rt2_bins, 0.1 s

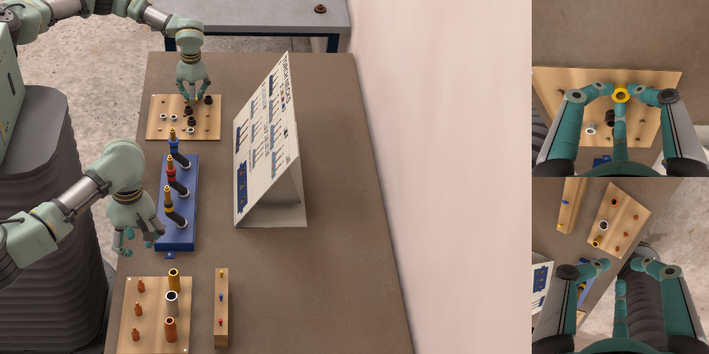R 423 -336 259, 0 0 -100, -100 0 0, 34, tips 0 -26 147, 22 13 146, -22 13 146. L 500 421 23, 0 0 -100, 85 53 0, 22, tips 0 19 146, 16 -9 146, -16 -10 146. Base. Camera 627 -1221 1375, 5 69 -72, 100 -3 3

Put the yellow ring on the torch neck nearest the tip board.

0 128 128 128 128 128 128 193 128 128 128 128 128 128 128 128 128 128 128 128 128 128 128 243 128 128 128 128 128 128 128 128 128 128 128 128
